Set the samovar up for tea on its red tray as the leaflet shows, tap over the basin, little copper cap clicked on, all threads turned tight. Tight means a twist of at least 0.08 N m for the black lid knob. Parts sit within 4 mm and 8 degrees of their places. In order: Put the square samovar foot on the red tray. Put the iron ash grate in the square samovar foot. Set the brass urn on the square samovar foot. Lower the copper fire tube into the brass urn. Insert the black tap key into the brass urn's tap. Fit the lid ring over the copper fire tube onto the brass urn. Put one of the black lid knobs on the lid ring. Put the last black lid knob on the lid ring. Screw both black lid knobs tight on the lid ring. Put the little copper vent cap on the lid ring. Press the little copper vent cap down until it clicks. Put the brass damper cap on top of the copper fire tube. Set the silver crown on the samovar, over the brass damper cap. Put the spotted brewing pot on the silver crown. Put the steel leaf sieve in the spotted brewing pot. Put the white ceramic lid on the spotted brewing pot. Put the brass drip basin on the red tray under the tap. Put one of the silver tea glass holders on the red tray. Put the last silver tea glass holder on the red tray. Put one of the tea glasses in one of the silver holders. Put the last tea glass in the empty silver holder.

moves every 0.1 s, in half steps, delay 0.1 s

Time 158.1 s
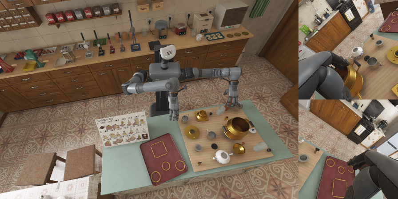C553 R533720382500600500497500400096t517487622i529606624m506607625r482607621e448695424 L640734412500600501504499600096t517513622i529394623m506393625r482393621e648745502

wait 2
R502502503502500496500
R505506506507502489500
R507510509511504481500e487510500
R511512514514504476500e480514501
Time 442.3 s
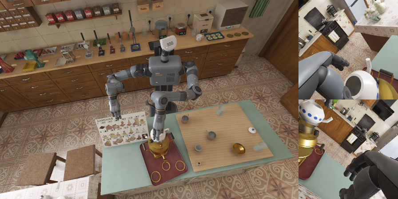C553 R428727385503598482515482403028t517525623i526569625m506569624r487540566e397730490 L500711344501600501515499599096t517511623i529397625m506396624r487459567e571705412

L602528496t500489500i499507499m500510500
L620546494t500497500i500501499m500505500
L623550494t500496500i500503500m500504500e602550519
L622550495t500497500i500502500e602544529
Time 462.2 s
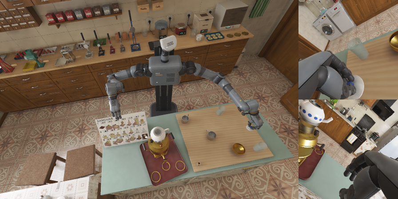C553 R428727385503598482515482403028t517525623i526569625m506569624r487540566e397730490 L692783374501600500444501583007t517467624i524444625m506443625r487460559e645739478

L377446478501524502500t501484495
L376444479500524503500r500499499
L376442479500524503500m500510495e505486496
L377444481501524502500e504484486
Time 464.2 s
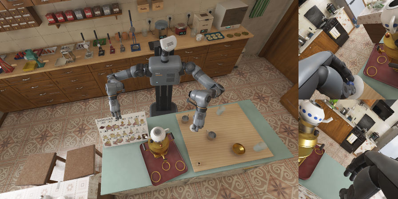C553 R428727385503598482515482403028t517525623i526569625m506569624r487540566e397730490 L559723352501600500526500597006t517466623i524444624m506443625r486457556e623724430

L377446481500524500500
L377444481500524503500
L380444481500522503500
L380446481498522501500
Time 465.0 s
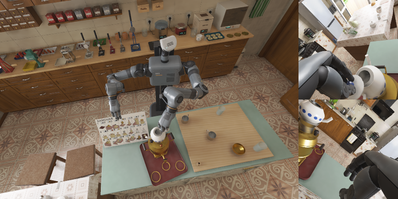C553 R428727385503598482515482403028t517525623i526569625m506569624r487540566e397730490 L509702345501600501555499584006t517466623i524444624m506443625r486457556e581702412

L472534494
L499532496
Lt499485495i500506498m500511494
hold
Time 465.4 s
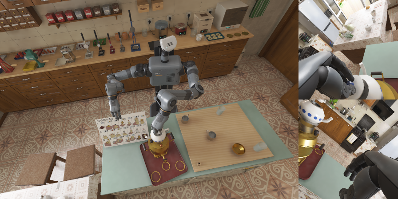C553 R428727384503598482515482403028t517525623i526569625m506569624r487540566e397730490 L499705343501600501560499580006t517466623i524444624m506443625r486457556e574701412

L500500500
hold
L502500499
L503502500
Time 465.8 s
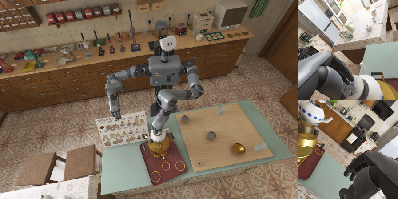C553 R428727385503598482515482403028t517525623i526569625m506569624r487540566e397730490 L499705343500600500560499580006t516466623i524444624m506443625r486457556e574702412

L501508502497500500500
L498516501492500499500
L497518502
L500518503497500500500
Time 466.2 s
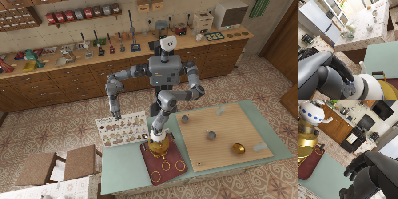C553 R428727385503598482515482403028t517525623i526569625m506569624r487540566e397730490 L499707343501600497560502580006t516466623i524444624m506443625r486457556e575704412

L501514502e510504500
L500512500
L500512500
L500512500
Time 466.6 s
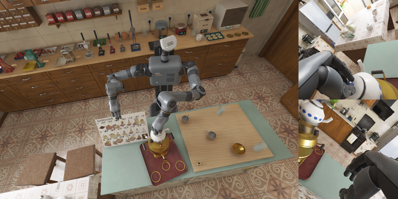C553 R428727385503598482515482403028t517525623i526569625m506569624r487540566e397730490 L499710343501600496560502580006t516466623i524444624m506443625r486457556e577705412

L500508500
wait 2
Lt500492498i500503499m500506497
Lt500501500i500501500m500501500
Li500499500m500499500
Lt500501500i500498500m500498500
Lt500501500i500497500m500498500
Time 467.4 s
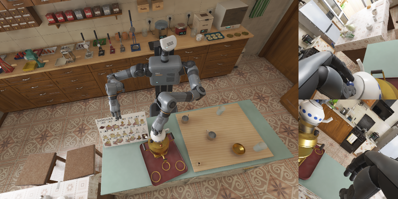C553 R428727385503598482515482403028t517525623i526569625m506569624r487540566e397730490 L499712343501600496560503580010t516469624i524443624m506442625r486457556e578707412

Lt500502500i500497500m500497500
L500500500t500507500i501490500m500491500r500502504
Li501492500m500489500r500503506
Lt500503500m500493500r500502507
Lm500499500r500501506
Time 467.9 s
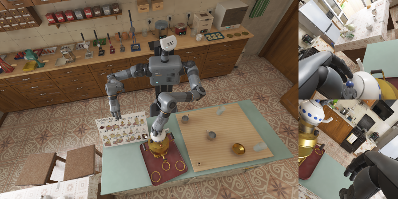C553 R428727385503598482515482403028t517525623i526569625m506569624r487540566e397730490 L499712343501600496560502580025t516475624i525434625m506432624r487459560e578707412

Lt501499500r500500505
hold
L500498500
L501496502
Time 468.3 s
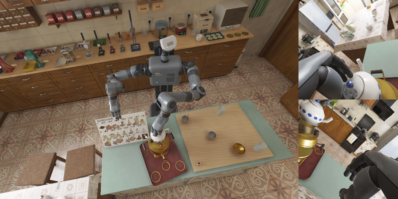C553 R428727385503598482515482403028t517525623i526569625m506569624r487540566e397730490 L499712343501600496560502580025t517474624i525433625m506433624r487460566e578707412

L501482502
L503458500
L527454499500494503500
L572476497502486506500
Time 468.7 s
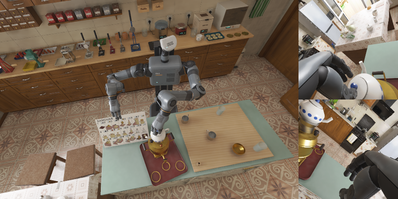C553 R428727385503598482515482403028t517525623i526569625m506569624r487540566e397730490 L500706343501600496559503580025t517474624i525433625m506433624r487460566e577704412

L609508495505480509500
L626532494506476511500
L629544495507474512500
L626546497507474512500e593550530
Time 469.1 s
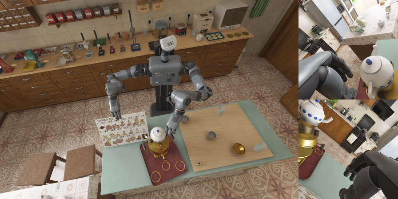C553 R428727384503598482515482403028t517525623i526569625m506569624r487540566e397730491 L523709342494600499546504589024t517474624i525433625m506433624r487460566e591710413

L624544498506474511500e588544537
L626544497506474511500e585540545
L627546496506476511500
L628546497504476512500
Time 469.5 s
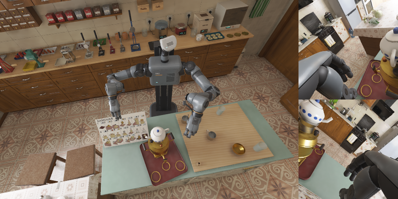C553 R428727385503598482515482403028t517525623i526569625m506569624r487540566e397730490 L550719342485599501527503596024t517474624i525433625m506433624r487460566e611720421

L626546497504474512500
L624546498504474512500
L624546498502476512500
L627546499502476512500
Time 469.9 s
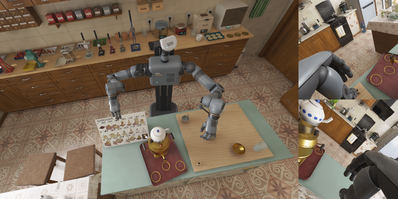C553 R428727385503598482515482403028t517525623i526569625m506569624r487540566e397730490 L577729341475597500508502600024t517474624i525433625m506433624r487460566e625728433

L627546499502474512500
L626546497500474513500
L624546498499476511500
L624546498499476511500
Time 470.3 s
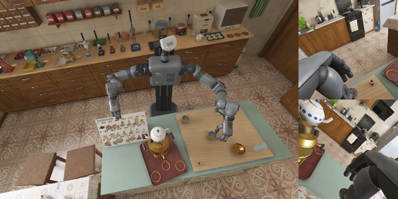C553 R428727385503598482515482403028t517525623i526569625m506569624r487540566e397730490 L604738340467594494489502599024t517474624i525433625m506433624r487460566e634734446

L624546498499474511500
L625548500497474512500
L625548500497474512500
L622548500497474512500
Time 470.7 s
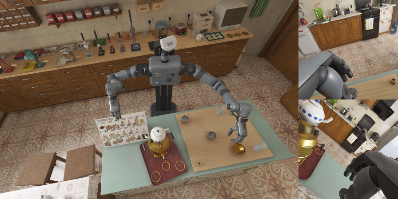C553 R428727385503598482515482403028t517525623i526569625m506569624r487540566e397730490 L631749340460590486470501595024t517474624i525433625m506433624r487460566e638737454

L620546499496474511500e506500511
L617544499496476511500
L602538500496480508500
L574530500497484505500
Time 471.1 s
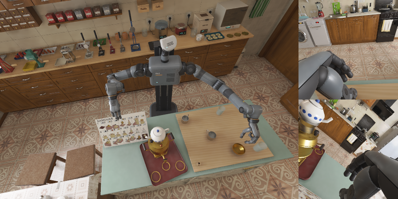C553 R428727385503598482515482403028t517525623i526569625m506569624r487540566e397730490 L657758340455586476453500588024t517474624i525433625m506433624r487460566e639738456

L543516499500490503500
L516506500
hold
hold
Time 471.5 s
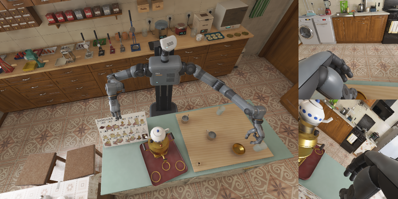C553 R428727385503598482515482403028t517525623i526569625m506569624r487540566e397730490 L666761340454585473448499585024t517474624i525433625m506433624r487460566e638737454

hold
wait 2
L499498498
hold
hold
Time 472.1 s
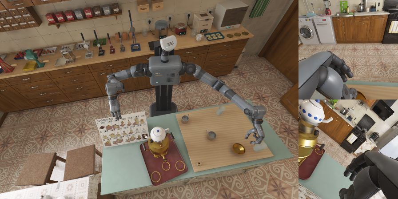C553 R428727385503598482515482403028t517525623i526569625m506569624r487540566e397730490 L665761339455585473448500586024t517474624i525433625m506433624r487460566e638737454

hold
L500502500
R500498500e499506496 L500508500e500510503
Re498510491 L500516500e502518503
R500498500e497512490 L500524500e501526502
Re497512490 L500528500e498530501
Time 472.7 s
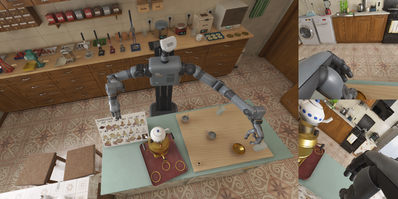C553 R428727385503598482515482403028t517525623i526569625m506569624r487540566e396731490 L665763339455585473448500585024t517474624i525433625m506433624r487460566e638739454

Re497514490 L500532500e498534501
Re497516487 L500536500e500538503
Re497516487 L500538500e500540503
Re498514488 L500536500e498538501
